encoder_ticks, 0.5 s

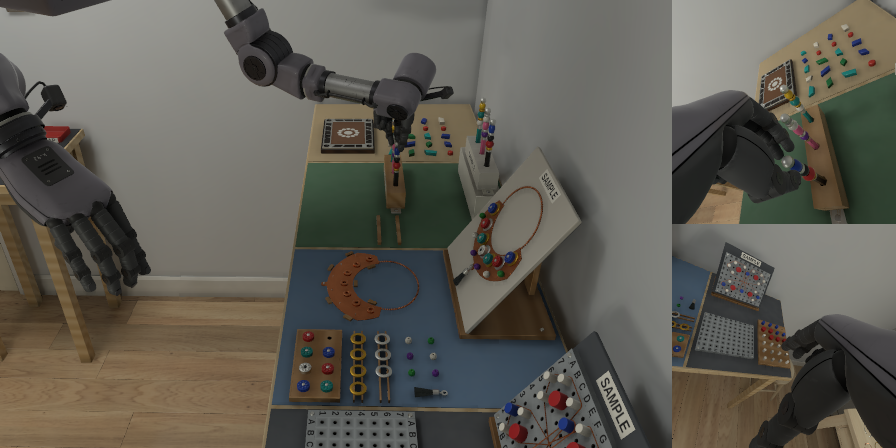R joints -17 71 133 38 -62 46, 430 -399 373, 0 0 -100, 100 0 0, 96, tips 15 -12 123, 26 105 124, 5 106 125, -16 106 122, -40 102 103. L joints 21 8 67 -21 -112 127, 431 431 160, 0 0 -100, 72 -70 0, 22, tips 15 -29 124, 22 -65 126, 5 -65 126, -11 -40 66, -27 -38 59. Torso joints 783. Base. Camera 942 -742 777, -42 72 -55, 87 49 -1
1850,2852,3558,2485,1341,2575,96,15,-12,123,26,105,124,5,106,125,-16,106,122,-40,102,103,2288,2139,2805,1807,772,3496,22,15,-29,124,22,-65,126,5,-65,126,-11,-40,66,-27,-38,59,783,0,0,2048

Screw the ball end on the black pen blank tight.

1851,2852,3558,2486,1341,2575,96,15,-12,123,26,105,124,5,106,125,-16,106,122,-40,102,103,2288,2139,2805,1806,773,3493,8,15,-34,124,21,-56,125,5,-57,125,-11,-40,65,-27,-38,59,783,0,0,2048
